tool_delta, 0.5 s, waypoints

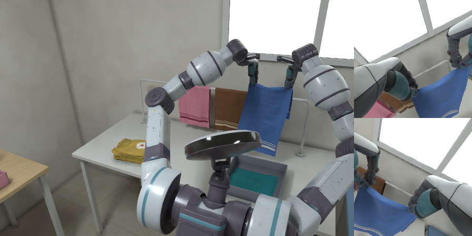R 551 492 1327, -6 97 23, 41 -18 89, 0, tips 21 50 153, 30 64 155, 6 63 154. L 394 491 1408, 22 97 7, -49 17 -85, 0, tips 22 -46 154, 30 -64 155, 6 -63 155. Base. Camera 1816, -2 44 90, 100 4 0

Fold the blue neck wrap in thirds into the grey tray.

R510467480500500500501t501513495i499489496m500498499 L500534478500500501500t501482494i499513495m501504498 B500500500
